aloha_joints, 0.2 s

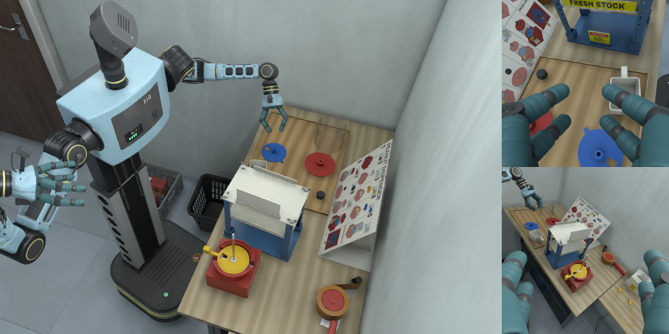R joints 15 56 69 124 -46 111 -112, 247 -332 623, 51 75 -41, 85 -41 33, 112, tips 19 -66 131, 19 66 131, -19 66 131, -19 -66 131. L joints -31 35 45 108 88 -83 7, 361 429 226, 50 -51 -70, -82 -53 -21, 31, tips 19 24 131, 19 -23 131, -19 -23 131, -19 23 131. Torso joints 903. Base. Camera 938 -624 1480, -34 52 -78, 83 56 2
[-0.538, 0.605, 0.781, 1.890, 1.539, -1.444, 0.126, 0.28, 0.019, 0.024, 0.131, 0.019, -0.023, 0.131, -0.019, -0.023, 0.131, -0.019, 0.023, 0.131, 0.266, 0.982, 1.200, 2.157, -0.809, 1.944, -1.956, 1.00, 0.019, -0.066, 0.131, 0.019, 0.066, 0.131, -0.019, 0.066, 0.131, -0.019, -0.066, 0.131, 0.903, 0.000, 0.000, 0.000]

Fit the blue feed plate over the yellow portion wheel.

[-0.507, 0.556, 0.773, 1.642, 1.556, -1.400, 0.029, 0.28, 0.019, 0.023, 0.131, 0.019, -0.024, 0.131, -0.019, -0.023, 0.131, -0.019, 0.023, 0.131, 0.266, 0.982, 1.200, 2.157, -0.810, 1.944, -1.956, 1.00, 0.019, -0.066, 0.131, 0.019, 0.066, 0.131, -0.019, 0.066, 0.131, -0.019, -0.066, 0.131, 0.903, 0.000, 0.000, 0.000]
